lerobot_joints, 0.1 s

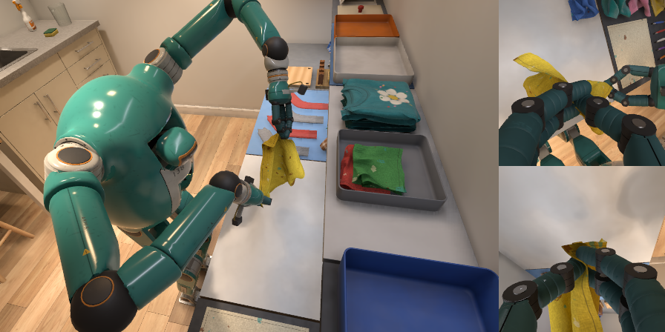R joints 76 66 -70 125 81 -50 -93, 402 -67 219, 19 52 -83, -97 21 -9, 0, tips 0 -5 146, 12 3 147, -12 3 148. L joints 117 73 -101 114 -55 42 -56, 447 83 354, 18 -56 -81, -34 -80 49, 0, tips 0 1 145, 12 1 146, -12 -7 148. Torso joints 486. Base. Camera 526 -557 877, -20 67 -71, 97 22 -7
{"right_j1.pos": 76.2, "right_j2.pos": 66.5, "right_j3.pos": -70.5, "right_j4.pos": 125.3, "right_j5.pos": 81.4, "right_j6.pos": -50.3, "right_j7.pos": -92.7, "right_grip.pos": 0, "right_thumb_x.pos": 0.0, "right_thumb_y.pos": -4.8, "right_thumb_z.pos": 145.8, "right_index_x.pos": 11.5, "right_index_y.pos": 2.8, "right_index_z.pos": 146.6, "right_middle_x.pos": -11.5, "right_middle_y.pos": 2.7, "right_middle_z.pos": 147.7, "left_j1.pos": 117.5, "left_j2.pos": 73.2, "left_j3.pos": -101.0, "left_j4.pos": 113.7, "left_j5.pos": -55.3, "left_j6.pos": 41.9, "left_j7.pos": -55.8, "left_grip.pos": 0, "left_thumb_x.pos": 0.0, "left_thumb_y.pos": 0.9, "left_thumb_z.pos": 145.2, "left_index_x.pos": 11.5, "left_index_y.pos": 0.6, "left_index_z.pos": 146.4, "left_middle_x.pos": -11.5, "left_middle_y.pos": -7.3, "left_middle_z.pos": 147.8, "t1.pos": 485.5, "forward.pos": 0.0, "left.pos": 0.0, "turn_left.pos": 0.0}

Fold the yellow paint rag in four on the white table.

{"right_j1.pos": 80.5, "right_j2.pos": 67.2, "right_j3.pos": -70.8, "right_j4.pos": 125.8, "right_j5.pos": 85.1, "right_j6.pos": -57.5, "right_j7.pos": -93.9, "right_grip.pos": 0, "right_thumb_x.pos": 0.0, "right_thumb_y.pos": 25.0, "right_thumb_z.pos": 125.8, "right_index_x.pos": 11.5, "right_index_y.pos": -20.9, "right_index_z.pos": 132.8, "right_middle_x.pos": -11.5, "right_middle_y.pos": -23.4, "right_middle_z.pos": 132.1, "left_j1.pos": 115.7, "left_j2.pos": 74.2, "left_j3.pos": -100.8, "left_j4.pos": 115.0, "left_j5.pos": -55.5, "left_j6.pos": 41.9, "left_j7.pos": -58.6, "left_grip.pos": 0, "left_thumb_x.pos": 0.0, "left_thumb_y.pos": -12.6, "left_thumb_z.pos": 138.1, "left_index_x.pos": 11.5, "left_index_y.pos": 10.6, "left_index_z.pos": 141.4, "left_middle_x.pos": -11.5, "left_middle_y.pos": 6.5, "left_middle_z.pos": 141.5, "t1.pos": 485.5, "forward.pos": 0.0, "left.pos": 0.0, "turn_left.pos": 0.0}
